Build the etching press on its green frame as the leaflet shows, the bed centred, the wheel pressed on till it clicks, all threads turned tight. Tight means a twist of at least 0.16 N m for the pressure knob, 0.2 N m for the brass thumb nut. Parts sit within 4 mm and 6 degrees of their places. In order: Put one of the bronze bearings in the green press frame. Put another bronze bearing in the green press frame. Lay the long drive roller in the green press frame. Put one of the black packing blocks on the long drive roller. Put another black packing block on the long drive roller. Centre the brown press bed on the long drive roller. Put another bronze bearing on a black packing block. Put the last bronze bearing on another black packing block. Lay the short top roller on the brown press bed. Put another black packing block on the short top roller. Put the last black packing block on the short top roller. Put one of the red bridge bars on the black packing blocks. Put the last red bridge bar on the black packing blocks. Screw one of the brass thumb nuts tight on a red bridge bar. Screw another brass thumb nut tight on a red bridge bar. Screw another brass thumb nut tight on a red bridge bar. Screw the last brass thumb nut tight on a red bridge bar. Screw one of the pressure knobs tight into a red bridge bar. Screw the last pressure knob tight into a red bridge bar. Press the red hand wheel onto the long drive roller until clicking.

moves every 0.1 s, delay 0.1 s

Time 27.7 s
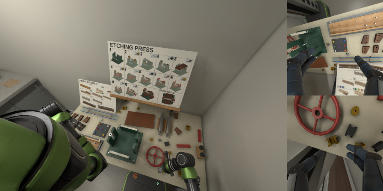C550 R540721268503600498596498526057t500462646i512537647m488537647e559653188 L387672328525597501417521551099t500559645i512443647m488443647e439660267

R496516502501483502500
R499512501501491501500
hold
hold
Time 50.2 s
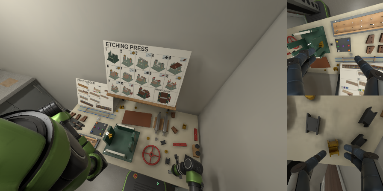C550 R561734266517598502598483511044t500469645i512530647m488529647e547652186 L387672328525597501417521551099t500559645i512443647m488443647e439660267

R500521500
R501513499
hold
R501502499
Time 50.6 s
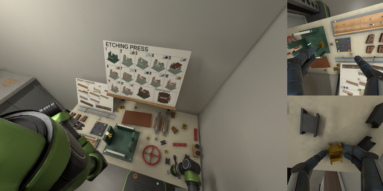C550 R561740266517598502598482512044t500469645i512530647m488529647e548653188 L387672328525597501417521551099t500559645i512443647m488443647e439660267

hold
hold
Rt500508500i500491500m500491500
R501502499500501500500t500511500i500488500m500488500
Rt500511500i500488500m500489500
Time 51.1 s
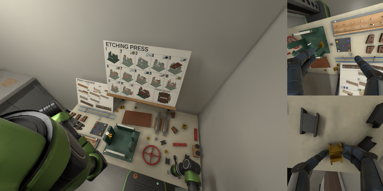C550 R561741266517599502598483512036t500473645i512526647m488525647e548653189 L387672328525597501417521551099t500559645i512443647m488443647e439660267

R501501500500500500500t500503499i500497499m500497499
Rt500509497i500494497m500493497
R501501500501500500500t500517493i500488495m500486495
Rt500519492i500485495m500484494
